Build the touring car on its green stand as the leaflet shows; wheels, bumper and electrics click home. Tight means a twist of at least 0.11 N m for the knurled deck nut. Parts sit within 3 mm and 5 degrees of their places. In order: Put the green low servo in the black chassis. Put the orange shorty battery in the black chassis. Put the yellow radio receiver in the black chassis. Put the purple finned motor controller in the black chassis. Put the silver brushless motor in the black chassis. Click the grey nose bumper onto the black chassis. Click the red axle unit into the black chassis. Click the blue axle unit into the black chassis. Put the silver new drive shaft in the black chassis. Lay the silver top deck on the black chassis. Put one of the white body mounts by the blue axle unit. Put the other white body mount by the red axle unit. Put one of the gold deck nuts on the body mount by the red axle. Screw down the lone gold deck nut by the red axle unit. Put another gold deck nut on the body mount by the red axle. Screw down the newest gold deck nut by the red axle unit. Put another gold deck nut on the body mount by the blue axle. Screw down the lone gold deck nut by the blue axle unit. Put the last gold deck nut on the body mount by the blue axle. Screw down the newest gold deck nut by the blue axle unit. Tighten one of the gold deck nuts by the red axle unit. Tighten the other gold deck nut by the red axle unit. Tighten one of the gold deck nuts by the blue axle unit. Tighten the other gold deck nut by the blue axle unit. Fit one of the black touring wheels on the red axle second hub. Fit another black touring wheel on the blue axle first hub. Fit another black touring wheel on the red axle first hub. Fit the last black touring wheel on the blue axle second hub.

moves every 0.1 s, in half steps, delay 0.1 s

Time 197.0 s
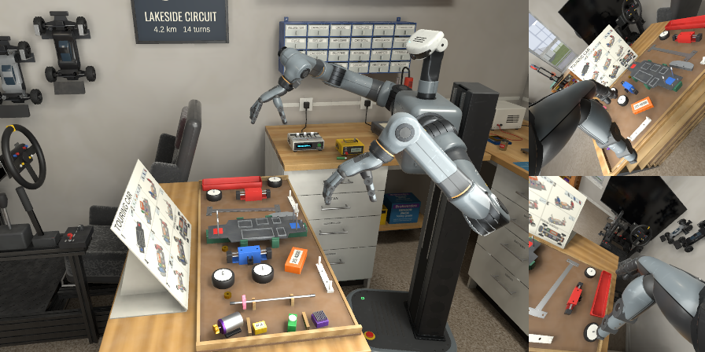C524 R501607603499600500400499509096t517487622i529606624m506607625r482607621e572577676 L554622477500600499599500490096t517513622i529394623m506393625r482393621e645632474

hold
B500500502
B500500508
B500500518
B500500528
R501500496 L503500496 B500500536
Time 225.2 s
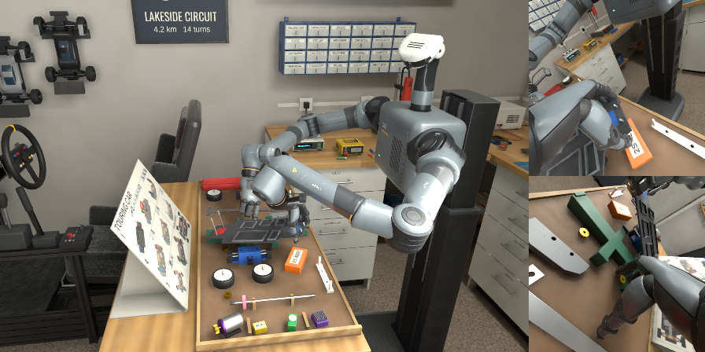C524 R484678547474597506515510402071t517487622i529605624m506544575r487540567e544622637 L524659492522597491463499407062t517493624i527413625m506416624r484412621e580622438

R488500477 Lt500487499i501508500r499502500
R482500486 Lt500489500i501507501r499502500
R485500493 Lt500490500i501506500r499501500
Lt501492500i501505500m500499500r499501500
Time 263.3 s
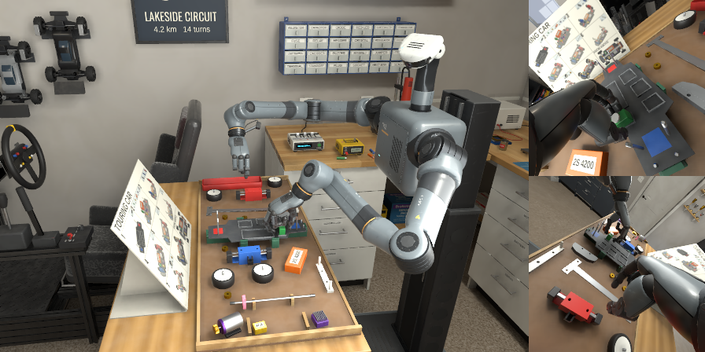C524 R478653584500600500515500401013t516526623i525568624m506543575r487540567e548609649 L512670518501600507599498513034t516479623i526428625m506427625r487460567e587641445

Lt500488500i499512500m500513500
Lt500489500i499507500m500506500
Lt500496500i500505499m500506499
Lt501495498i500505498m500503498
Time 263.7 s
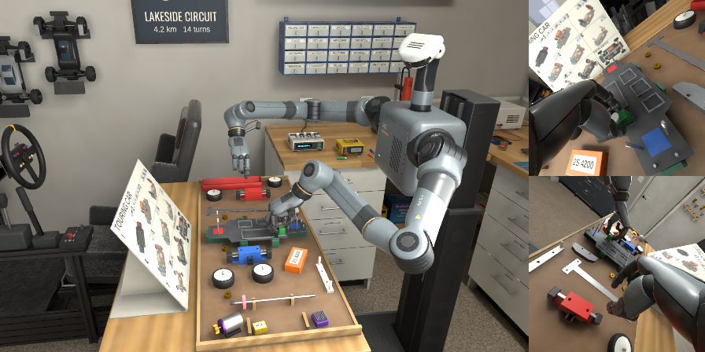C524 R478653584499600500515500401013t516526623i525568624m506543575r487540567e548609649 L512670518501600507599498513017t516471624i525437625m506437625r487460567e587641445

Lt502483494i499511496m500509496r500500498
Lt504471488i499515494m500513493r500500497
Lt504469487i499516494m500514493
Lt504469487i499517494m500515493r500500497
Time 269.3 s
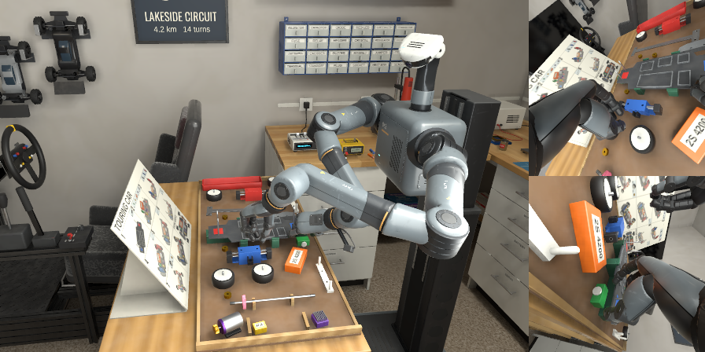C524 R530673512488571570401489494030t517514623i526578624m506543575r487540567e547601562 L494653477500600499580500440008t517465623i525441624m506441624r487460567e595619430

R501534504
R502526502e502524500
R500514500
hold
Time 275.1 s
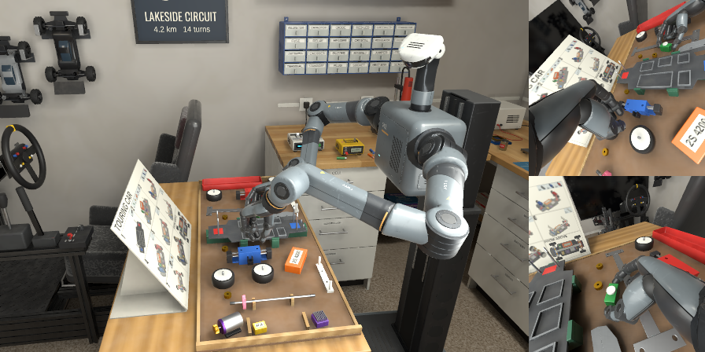C524 R491679559471570435411505546027t517516623i526576625m506544565r487542558e557615658 L494653477500600499580500440008t517465623i525441624m506441624r487460567e595619430

Rm500500506r500499506
Rm500500505r500499505
Rm500499505r500499504
Rr500500503
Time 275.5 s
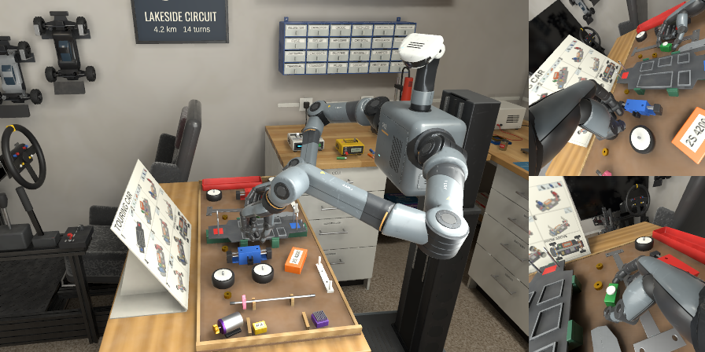C524 R491679559471570435411505546029t517515623i526577624m506544572r487540565e557615658 L494653477500600499580500440008t517465623i525441624m506441624r487460567e595619430

Rm500500502
hold
R502494498 L499496504t500506500i501494500m500494500
R502482498e507504506 L500488508500504500500t500512500i501489500m500488500
R500462500500498500500e514504511 L498486528500514500500t500512500i501488500m500488500
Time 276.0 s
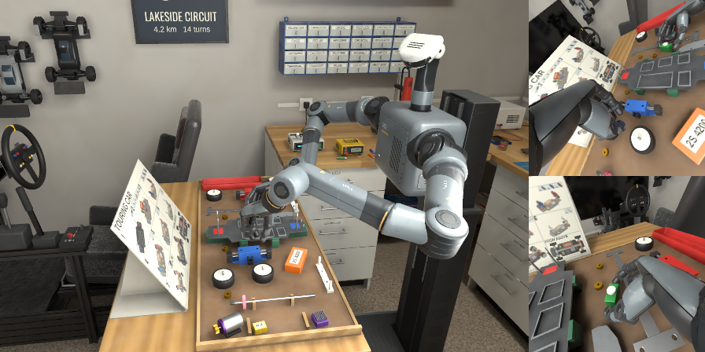C524 R491678559471570435411505546029t517515623i526577624m506544575r487541567e557614658 L494653477500600499579500439013t517468623i525438624m506438624r487460567e595619430

R499444504502496498500e515492515 L497490555500526500500
R491436513511488496500 L496498583500536500500t500504500
R483438525524476493500 L494506603500546500500
R474442536535464491500 L493514615500552500500
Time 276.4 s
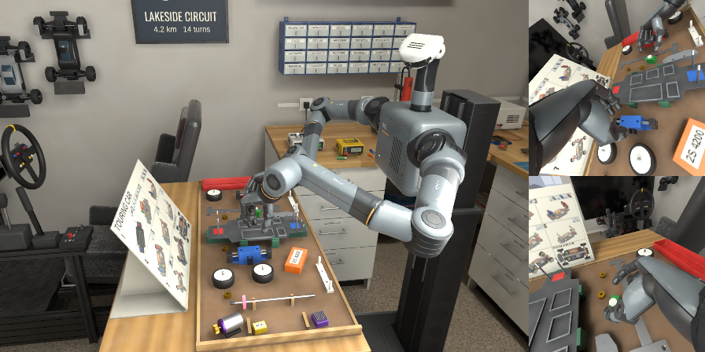C524 R490667561476574438408504540029t517515623i526577624m506544575r487541567e560611661 L494651490500600499565500424033t517478623i526428624m506428624r487460567e588621433

R471448543541456490500 L494518619500554500500
R471452545544452493500 L496520620500554500500
R472454545546450497500 L495522617502554502500
R475460544547452501500 L495524617502554502500
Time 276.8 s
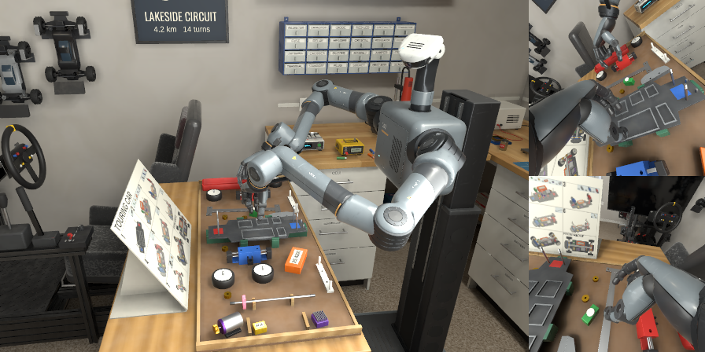C524 R485657571498591460400502509029t517515623i526577624m506544575r487541567e560593662 L492655516500600499529499404034t517478623i526428624m506428624r487460567e572625445

R475468544546452503500e495452487 L495526617500552500500
R478476538542456506500e496464489 L495528617500552500500
R481486533533464509500e499476494 L493530615500552500500
R489500524525474507500e497492495 L495532605500548500500
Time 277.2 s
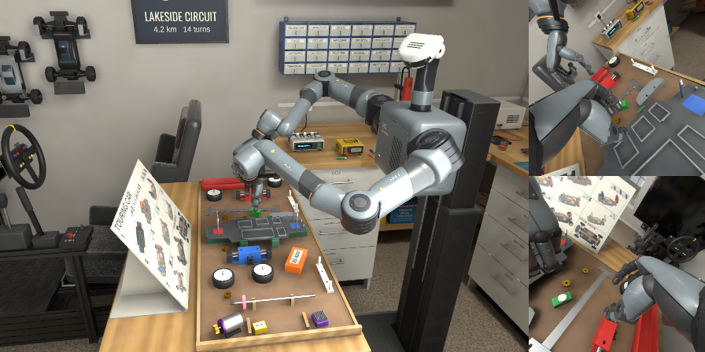C524 R479651581502600493404500474029t517515623i526577624m506544575r487541567e560582660 L491662544500600499485499401034t517478623i526428624m506428624r487460567e555625470

R493510515515484505500 L496532591502540502500
R497514505 L499532565502528502500
R500508500 L499528535500516502500
L500518512
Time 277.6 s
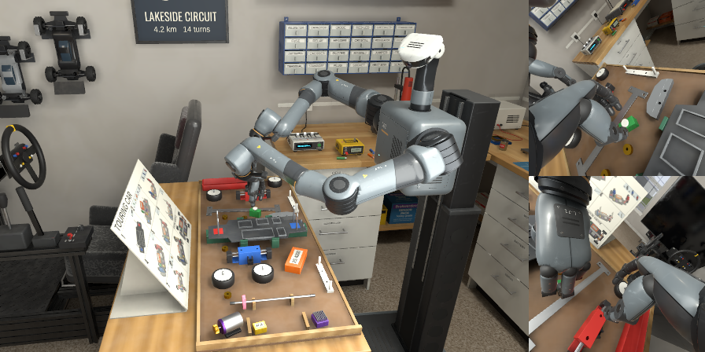C524 R478653584500600500406500467029t517515623i526577624m506544575r487541567e559583660 L490668558499600499463499407034t517478623i526428624m506428624r487460567e550624484

L500506502500502500500
hold
hold
hold
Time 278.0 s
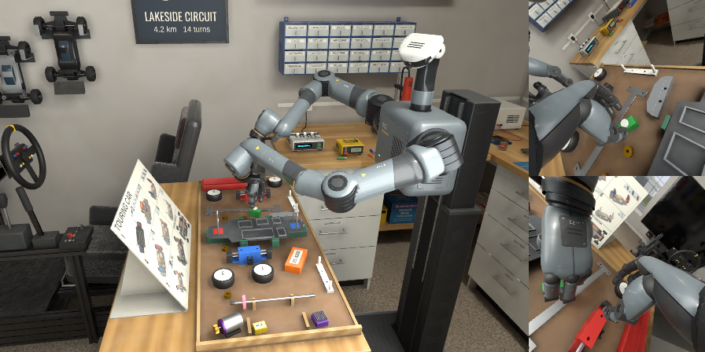C524 R478653584500600500406500467029t517515623i526577624m506544575r487541567e559583660 L490670559499600499462499408034t517478623i526428624m506428624r487460567e549624487

L500520500
L498540498500498500500
L498544498
L500534500
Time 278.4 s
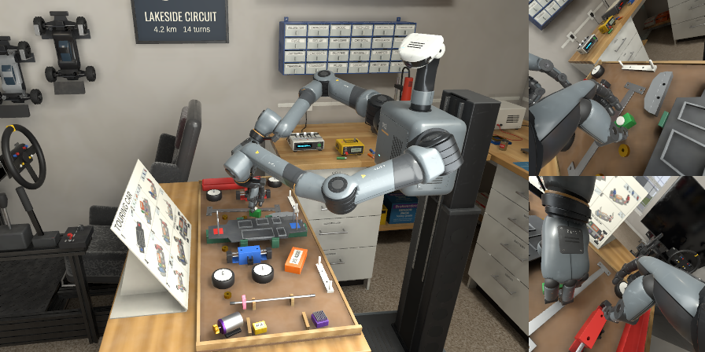C524 R478653584500600500406500467029t517515623i526577624m506544575r487541567e559583660 L490675559499600499462499407034t517478623i526428624m506428624r487460567e550625488

L502520502
L500506500
hold
Lt500497500i500502500m500502500
Lt500491500i499508500m500508500
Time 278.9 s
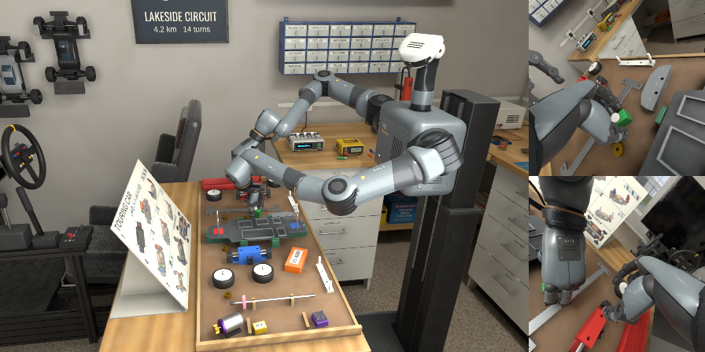C524 R478653584500600500406500467029t517515623i526577624m506544575r487541567e559583660 L490679559499600499462499407034t517478623i526428624m506428624r487460567e550627489

Lt500488500i499511500m500512500
Lt500490500i499511500m500511500
Lt501493498i500503499m500503499r500500499
Lt502482493i500506497m500506496r500500497
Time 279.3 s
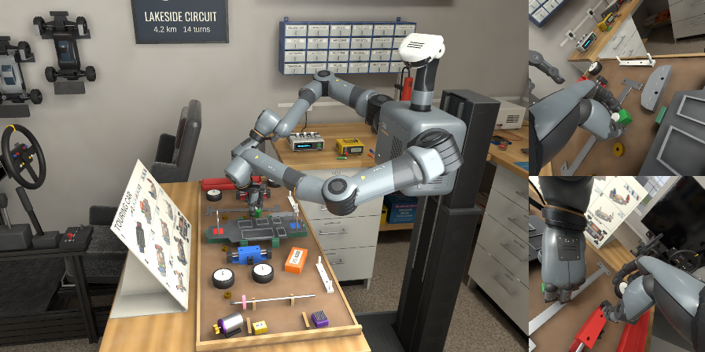C524 R478653584500600500406500467029t517515623i526577624m506544575r487541567e559583660 L490679559499600499462499407017t517470624i525436625m506437625r487460567e550627489

Lt503471487i499511495m500511493
Lt503471488i499514495m500513494r500500497
Lt503473489i499516495m500515494r500500497
Lr500500497
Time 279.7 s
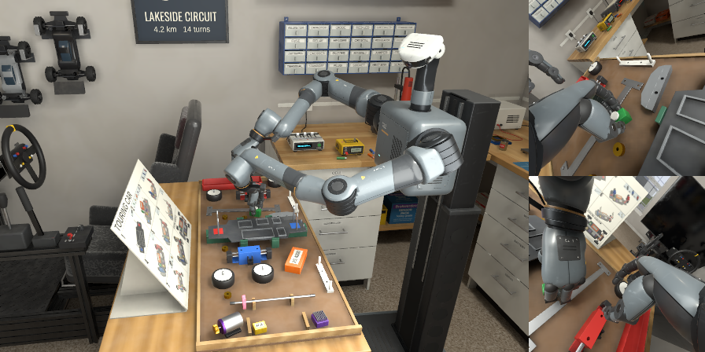C524 R478653584500600500406500467029t517515623i526577624m506544575r487541567e559583660 L489679559499600499462499407014t517466622i525436624m506436624r487460564e550627489

Li499515495r500500497
Lr500500497
hold
L500498500m500514493r500499497
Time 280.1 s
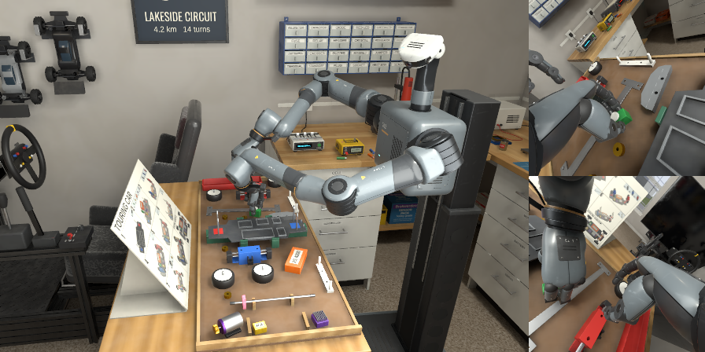C524 R478653584500600500406500467029t517515623i526577624m506544575r487541567e559583660 L490679559499600499462499407014t517467623i525436624m506437624r487460560e550627489

L500486500
L502474498500498500500
L506460489500486500500r500499499e504494460
L512452480500472500500
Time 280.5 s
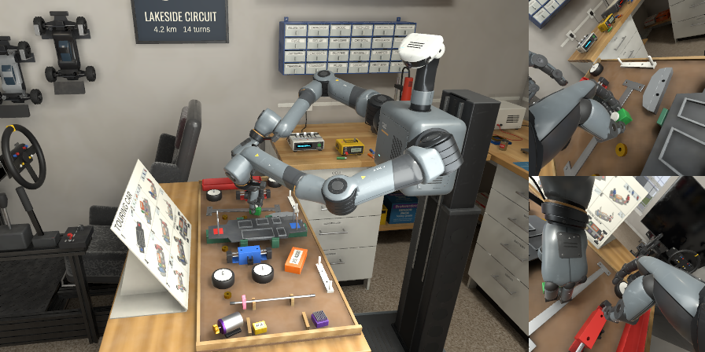C524 R478653584500600500406500467029t517515623i526577624m506544575r487541567e559583660 L490676559499600499463499407014t517467623i525436624m506437624r487459557e550626488

L518456469502454500500
L522466460502442500500
L526476454500436498500
L528482455500434498500
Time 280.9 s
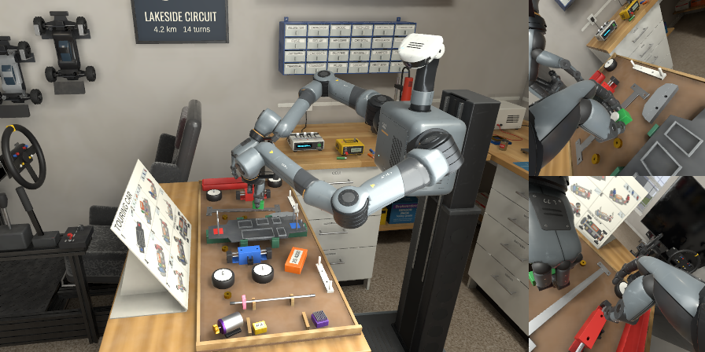C524 R478653584500600500406500467029t517515623i526577624m506544575r487541567e559583660 L493667553498600499494499400014t517467623i525436624m506437624r487458557e555628471

L527488457500434500500
L525490456500432500500
L526492454500432498500
L528494455502432498500
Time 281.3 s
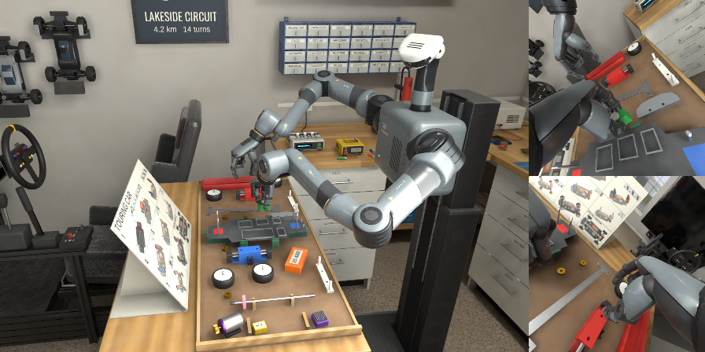C524 R478653584500600500406500467029t517515623i526577624m506544575r487541567e559583660 L499664543499600499542500409014t517467623i525436624m506437624r487458557e567632456

L525496456500432500500
L525496456500434500500
L525498456500434500500
L526502454500432498500
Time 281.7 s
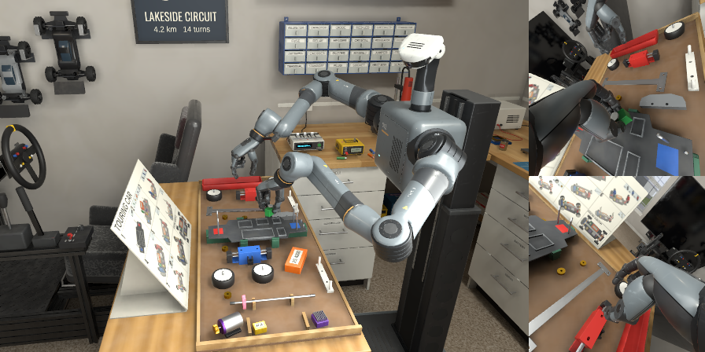C524 R478653584500600500406500467029t517515623i526577624m506544575r487541567e559583660 L505663534499600500580501441014t517467623i525436624m506437624r487458557e577636448

L526504454498432498500
L525506456498434498500
L522510462498440500500
L517516469498450500500
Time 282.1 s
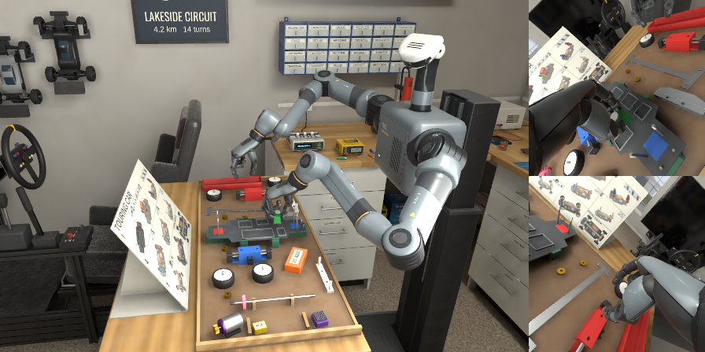C524 R478653584500600500406500467029t517515623i526577624m506544575r487541567e559583660 L510663524499600501599501486014t517467623i525436624m506437624r487458557e583641447

L510520480498468498500
L506520489498484498500
L503514495
L500506498498498500500
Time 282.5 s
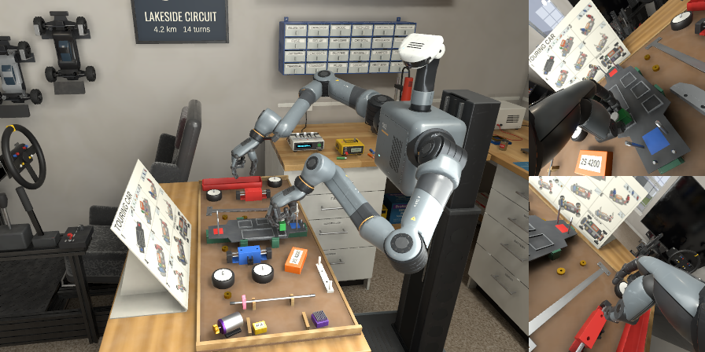C524 R478653584500600500406500467029t517515623i526577624m506544575r487541567e559583660 L513666519499600500599501512014t517467623i525436624m506437624r487458557e586645448

hold
hold
hold
L500506500502500500500
